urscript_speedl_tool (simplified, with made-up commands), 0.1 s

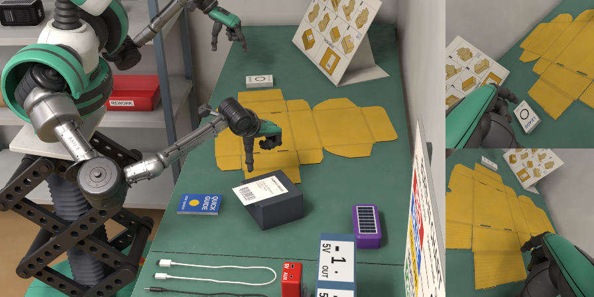R 26 887 1387, 5 100 8, 55 -9 83, 61, tips 15 -5 124, 16 98 125, 6 44 74, -10 40 67, -22 39 60. L -44 833 1965, 1 100 -1, -96 1 26, 61, tips 15 5 124, 16 -98 125, 6 -44 74, -10 -40 66, -21 -38 60. Base. Camera 982, -4 53 85, 100 8 0

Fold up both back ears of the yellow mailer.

right: speedl(in_tool([-0.002, -0.010, 0.103, 0.00, 0.00, 0.00]), a=5)
right: rq_move(132)
right: set_thumb([0.001, 0.036, -0.030])
right: set_index([0.000, -0.057, -0.061])
right: set_middle([0.000, 0.000, 0.000])
right: set_ring([0.000, 0.000, 0.000])
right: set_little([0.000, 0.000, 0.000])
left: speedl(in_tool([0.010, -0.099, 0.178, 0.11, 0.05, 1.01]), a=5)
left: rq_move(131)
left: set_thumb([0.001, -0.040, -0.025])
left: set_index([-0.005, 0.053, -0.055])
left: set_middle([0.000, 0.000, 0.000])
left: set_ring([0.000, 0.000, 0.000])
left: set_little([0.000, 0.000, 0.000])
set_base([0.000, 0.000, 0.00])
